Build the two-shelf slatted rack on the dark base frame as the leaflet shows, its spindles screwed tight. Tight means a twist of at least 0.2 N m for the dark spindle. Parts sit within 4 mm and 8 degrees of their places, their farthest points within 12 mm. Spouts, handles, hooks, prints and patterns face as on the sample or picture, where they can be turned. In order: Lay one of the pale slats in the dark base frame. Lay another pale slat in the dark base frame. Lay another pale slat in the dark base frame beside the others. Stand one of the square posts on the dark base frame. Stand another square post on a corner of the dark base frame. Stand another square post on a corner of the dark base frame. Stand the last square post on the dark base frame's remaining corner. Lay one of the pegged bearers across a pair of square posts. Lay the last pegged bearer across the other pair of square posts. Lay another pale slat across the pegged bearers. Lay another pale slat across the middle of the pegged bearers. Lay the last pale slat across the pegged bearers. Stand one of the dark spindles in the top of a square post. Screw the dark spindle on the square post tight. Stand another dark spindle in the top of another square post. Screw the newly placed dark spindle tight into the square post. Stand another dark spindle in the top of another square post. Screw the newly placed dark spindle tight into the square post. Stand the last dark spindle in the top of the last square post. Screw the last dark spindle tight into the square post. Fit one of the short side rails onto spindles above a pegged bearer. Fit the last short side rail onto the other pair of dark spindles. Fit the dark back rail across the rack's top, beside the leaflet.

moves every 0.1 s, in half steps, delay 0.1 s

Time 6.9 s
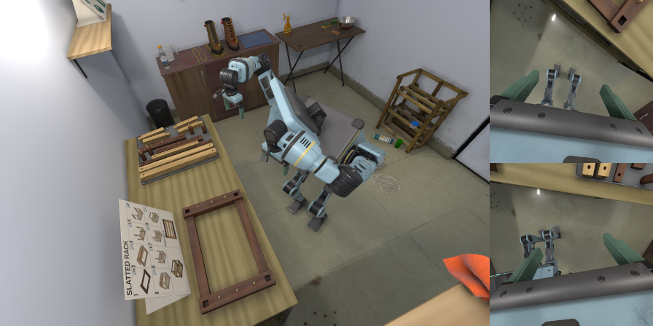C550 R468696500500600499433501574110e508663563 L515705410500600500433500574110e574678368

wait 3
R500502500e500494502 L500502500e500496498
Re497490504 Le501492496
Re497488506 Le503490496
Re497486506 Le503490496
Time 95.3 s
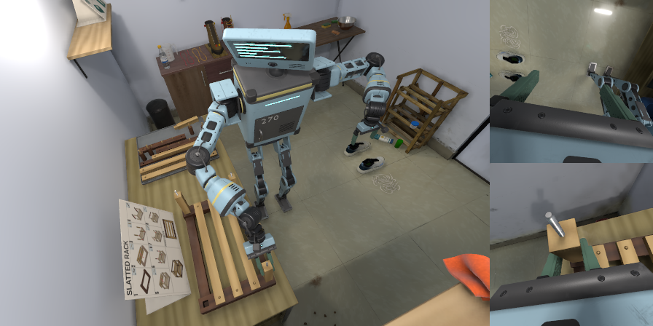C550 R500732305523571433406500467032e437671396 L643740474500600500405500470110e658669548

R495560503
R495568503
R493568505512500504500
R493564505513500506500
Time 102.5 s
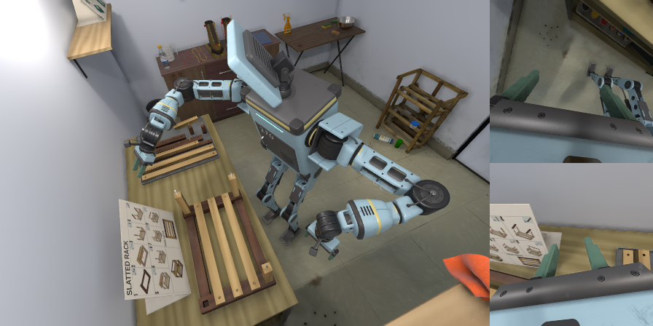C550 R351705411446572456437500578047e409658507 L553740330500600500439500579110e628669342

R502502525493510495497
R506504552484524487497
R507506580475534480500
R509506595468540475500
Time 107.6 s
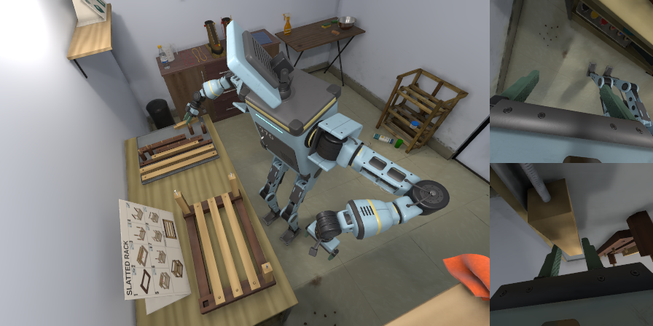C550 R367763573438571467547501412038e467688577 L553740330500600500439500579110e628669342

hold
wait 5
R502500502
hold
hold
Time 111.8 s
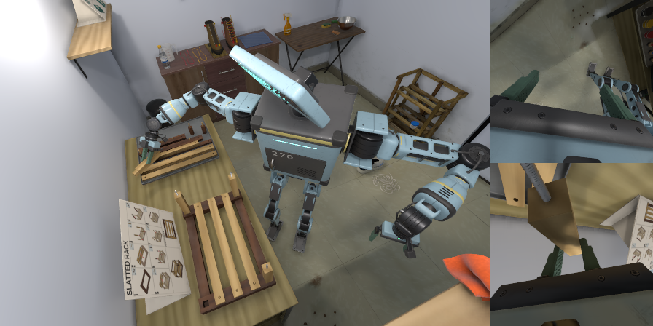C550 R340728451462571441585500447031e430669512 L621740330500600500408500539110e681669377

R502468500
R505434497502498502500
R514410478505486509500
R522404453508474515500
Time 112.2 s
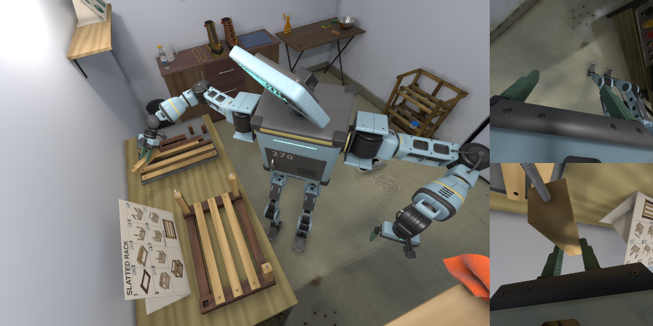C550 R341719450462571441585502448031e431664513 L621739330500600500408500539110e681669377

R528430428513462522500
R533466406516454529500
R535490396517450533500
R535500396517448533500e467510468
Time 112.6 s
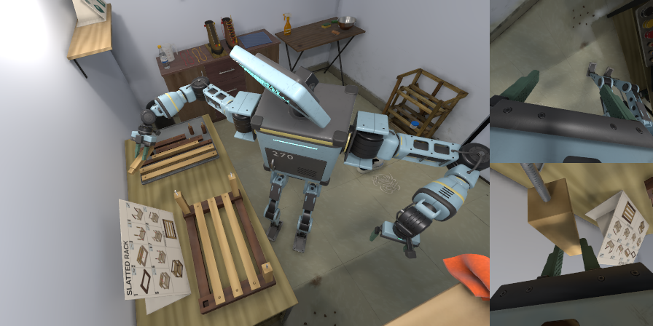C550 R346707436467571438594519472031e429661511 L621740330500600500408500539110e681669377

R537504399515446533500
R537506399515446533500
R539508399513448532500
R543508399513448532500
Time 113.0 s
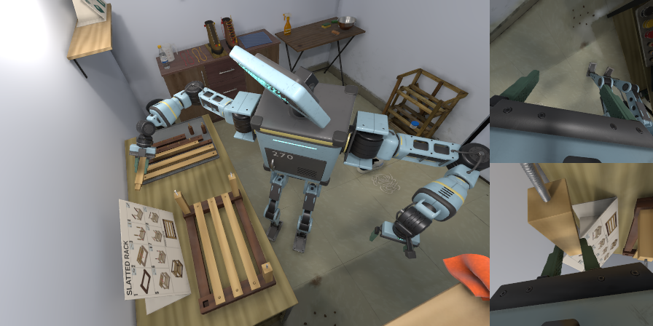C550 R354708413475572436589544514031e421662504 L621740330500600500408500539110e681669377

R544508404511448534500
R544510402510448536500
R546512404509448534500
R550512403509446534500
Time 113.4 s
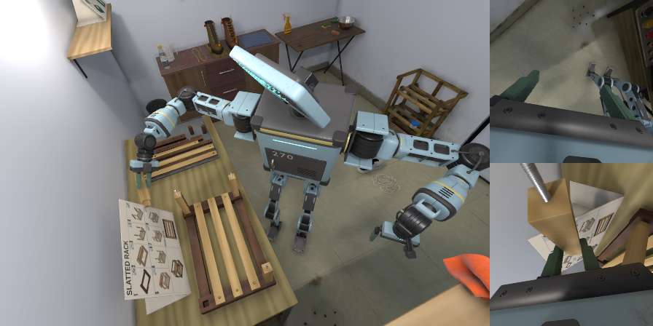C550 R363710391482573434563560549031e413663493 L621740330500600500408500539110e681669377

R550512405506448535500
R552512405504448535500
R554514405504448535500
R554516405502448535500
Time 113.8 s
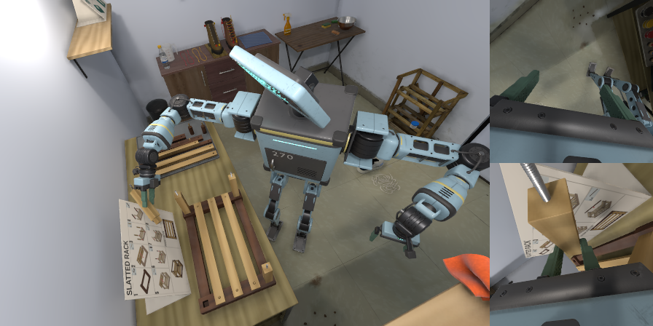C550 R375714367491573432515568572031e405665475 L621740330500600500408500539110e681669377

R557518408502446535500
R559518408500446536500
R559518408498448536500e489506419
R563520409498448536500
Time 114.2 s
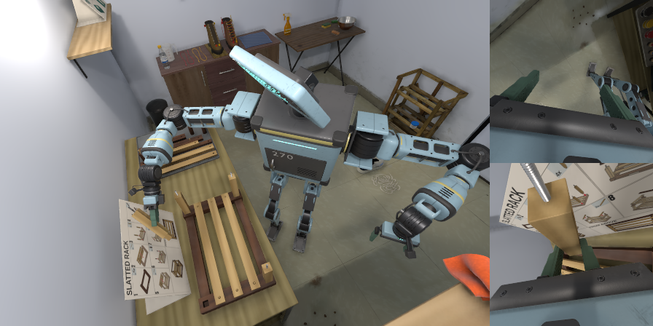C550 R386717349498573432474565571031e402667462 L621740330500600500408500539110e681669377

R563520411496448536500
R567524412496448536500
R567522412494448536500
R571524412492448537500e513512407
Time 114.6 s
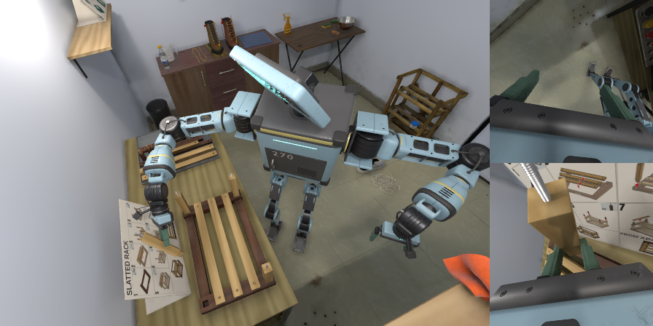C550 R400722329506572431433554551031e401669443 L621740330500600500408500539110e681669377

R573526412492448537500
R573526412490448537500
R575528413490448535500
R576528415488450535500
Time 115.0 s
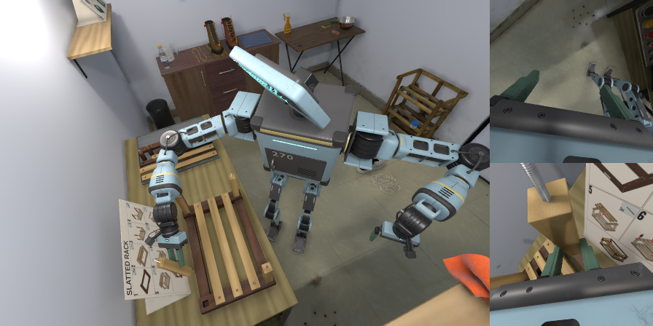C550 R415728310514571431407533516031e405673423 L621740330500600500408500539110e681669377

R572524420489452533500
R562524431489458531500e547518424
R549518447492468523500
R534512463495478515500
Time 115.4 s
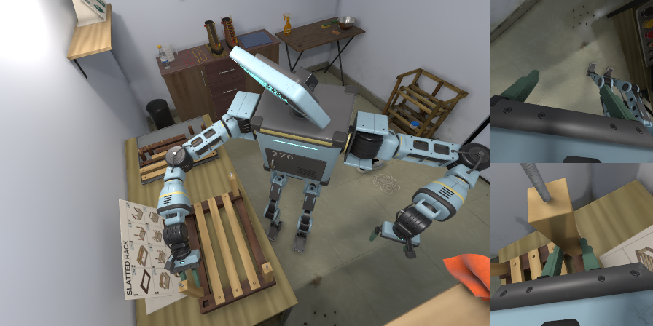C550 R431735292521570432403509480031e415679405 L621740330500600500408500539110e681669377

R515508482497488508500
hold
R498498502
R500500502500500500500
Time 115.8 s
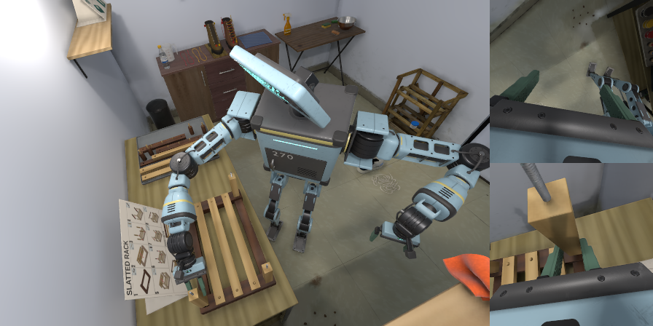C550 R435736287523570432405501469031e419681399 L621740330500600500408500539110e681669377

hold
R500504500
R500510500
R498514500
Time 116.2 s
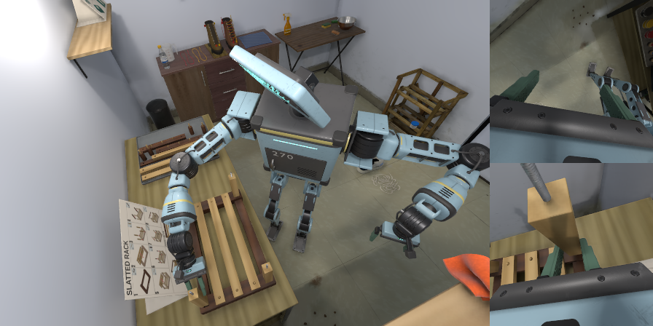C550 R435737287523570433405501469031e419681399 L621740330500600500408500539110e681669377

R500516500
R502522502504500501500
R501532508508500501500
R501534508
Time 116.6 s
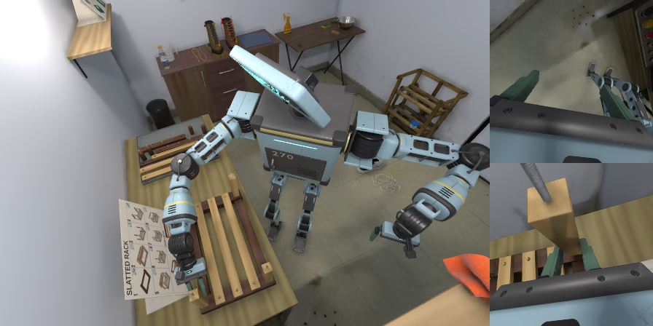C550 R435739287523570432405501469031e420682399 L621739330500600500408500539110e681669377

R501532508510500502500
hold
hold
R501542508
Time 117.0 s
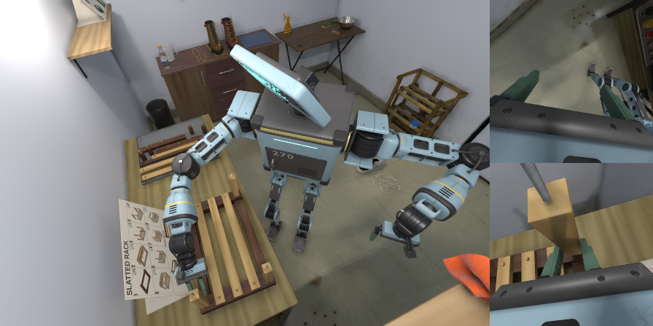C550 R435740287522570432405501470031e420683399 L621740331500600500408500539110e681669377

R501554508512498502500
R501564508
R502572511
R502574512518498503500
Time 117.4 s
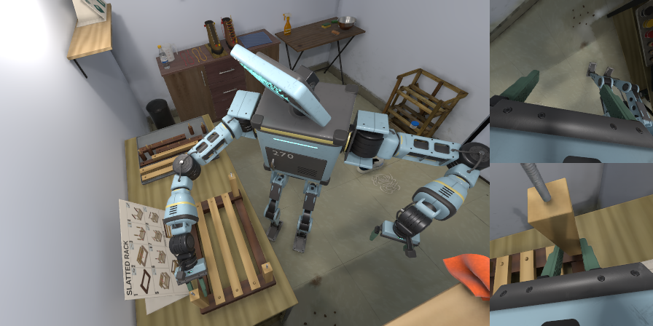C550 R435742287523569431405501469031e421685399 L622740331500600500408500539110e681669377

R502572512520498503500
R504562513
R504556513
R503544509512498502500
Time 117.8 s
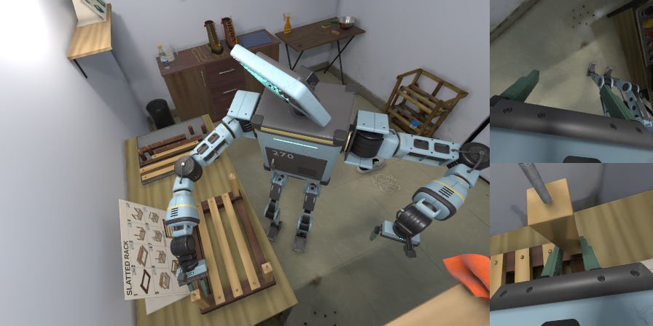C550 R435745287522570433405501469031e422686398 L622740331500600500408500539110e681669377

R503530507508500501500e503500494
R501518504504500501500e499496496
R502506500502500498500
R502502500
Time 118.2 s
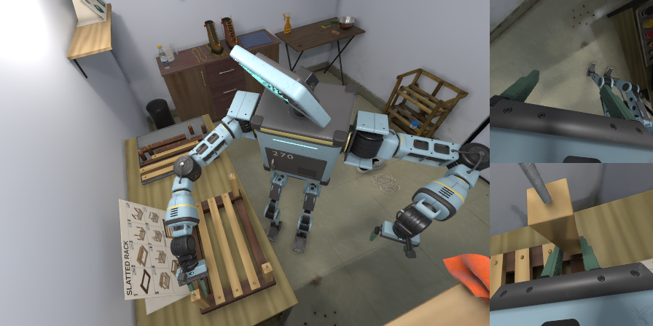C550 R435745287522570433405501469031e421685398 L621740330500600500408500539110e681669377

hold
hold
hold
hold
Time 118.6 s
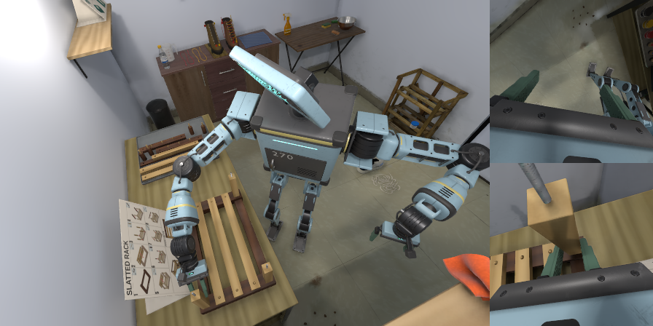C550 R435745287522570433405501469031e421685399 L621739330500600500408500539110e681669377

hold
hold
R504504501
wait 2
R502504500500500500510
R502502500500500500516
hold
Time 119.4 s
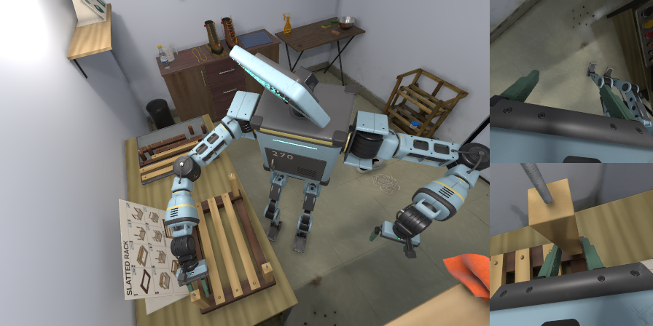C550 R435745287522570433405501469045e421685398 L621739330500600500408500539110e681669377

R499498504
R493482521
R486458538
R486426538
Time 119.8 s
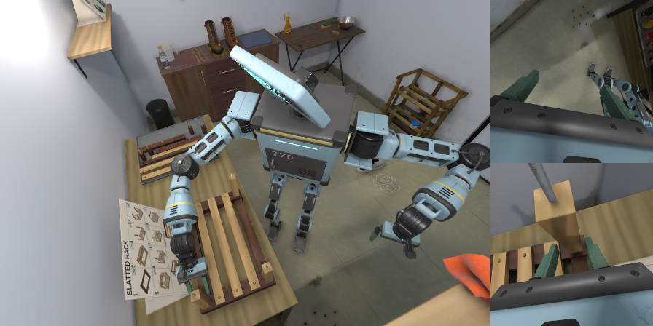C550 R434742290522571433405501469047e419684400 L621740330500600500408500539110e681669377

R491402531e466444535
R495394532502496502500e470438534
R497408544505492509500
R495444578506486515500
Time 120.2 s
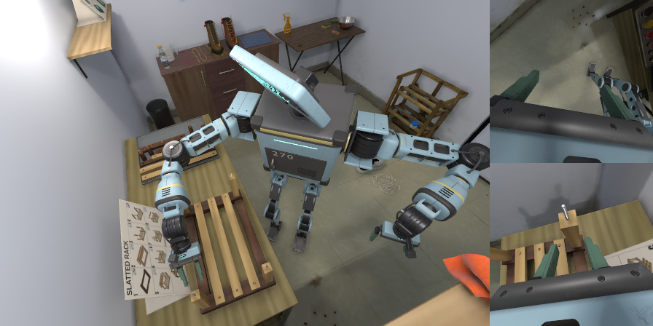C550 R432721298522571433405500468047e411673409 L621739330500600500408500539110e681669377

R492478612507478519500
R489502630508474524500
R491508634508474526504
R490514636510472524500e479486604
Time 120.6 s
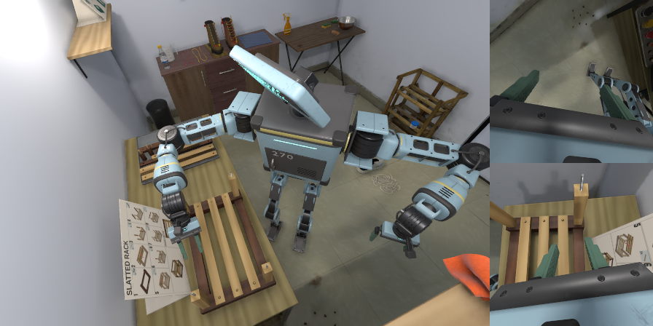C550 R431716322520578440413487453048e404667427 L621739330500600500408500539110e681669377

R486514636510470524500
R483516633510470524500
R479520632511470522500
R474520634511470520500
